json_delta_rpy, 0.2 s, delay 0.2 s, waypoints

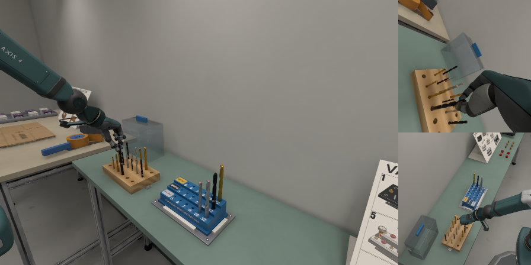R 495 -46 157, 12 -24 -96, 98 19 7, 0, tips 15 37 124, 16 57 126, 6 44 67. Base. Camera 15 -613 460, 85 40 -33, 44 -90 2

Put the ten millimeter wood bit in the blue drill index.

{"arm": {"position": {"x": -2.6, "y": -50.4, "z": 39.2}, "rotation": {"roll": -0.1, "pitch": -0.1, "yaw": -6.3}, "grip": 0.01, "thumb": {"thumb_x": 0.7, "thumb_y": 7.1, "thumb_z": -2.5}, "index": {"index_x": 0.8, "index_y": -5.8, "index_z": -2.1}, "middle": {"middle_x": 0.0, "middle_y": 1.1, "middle_z": -3.7}}, "base": {"forward": 1.1, "left": 0.0, "turn_left": 0.0}}
